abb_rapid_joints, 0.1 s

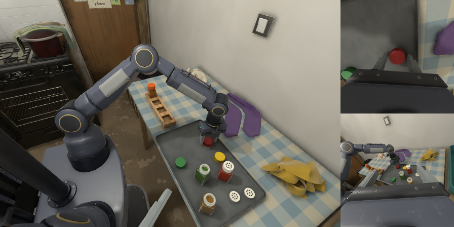R joints 32 -27 -13 125 57 75 86, 320 -266 1166, 71 64 -28, 60 -76 -24, 110. L joints -7 60 17 67 -38 66 -61, 580 55 849, 0 0 -100, 99 -13 0, 56. Torso joints 482. Base. Camera 264 -300 1453, 23 67 -70, 95 -32 1
T_ROB_R: MoveAbsJ [31.7,-26.8,-12.7,124.8,56.6,75.3,85.9], vmax, fine, tool0;
T_ROB_R: g_MoveTo 110.0;
T_ROB_L: MoveAbsJ [-7.5,60.2,16.8,67.5,-37.7,65.5,-60.8], vmax, fine, tool0;
T_ROB_L: g_MoveTo 56.5;
Set_torso [481.7];
Set_base [0.0,0.0,0.0];

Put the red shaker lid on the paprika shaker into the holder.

T_ROB_L: MoveAbsJ [-7.4,60.9,16.5,67.5,-37.9,64.8,-60.7], vmax, fine, tool0;
T_ROB_L: g_MoveTo 16.5;
Set_base [-0.2,0.0,0.0];
